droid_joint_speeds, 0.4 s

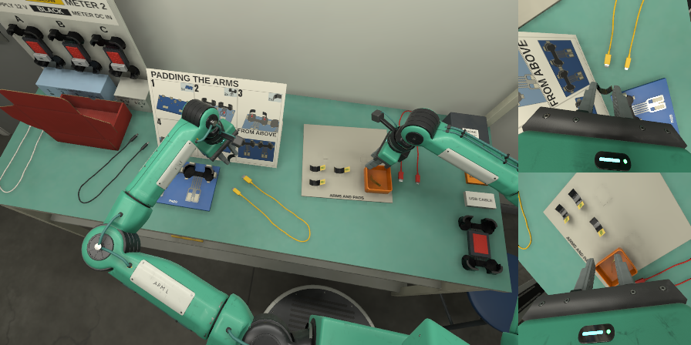R joints 95 19 -86 87 100 -83 0, 611 24 130, -1 23 -97, 93 -37 -10, 34. L joints 96 75 -87 97 -73 93 -96, 540 454 131, -1 -26 -96, -87 48 -12, 28. Torso joints 553. Base. Camera 145 271 996, 38 9 -92, 20 -98 -1

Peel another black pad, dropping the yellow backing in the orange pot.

[0.04, -0.37, -0.10, -0.30, -0.07, -0.18, -0.58, 0.69, 0.06, 0.18, -0.05, -0.30, -0.26, 0.17, -0.70, 0.76, -0.001, 0.000, 0.000, 0.000]
